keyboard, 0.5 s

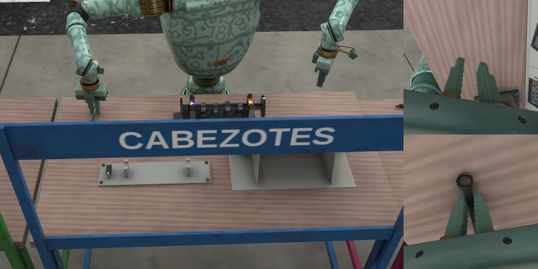R -397 1347 1486, 0 100 1, 100 0 -7, 11. L 440 1175 1462, -1 100 0, -41 0 -91, 20. Base. Camera 1359, 1 70 71, 100 -1 0

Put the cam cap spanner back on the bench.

R> f1 w1 z13
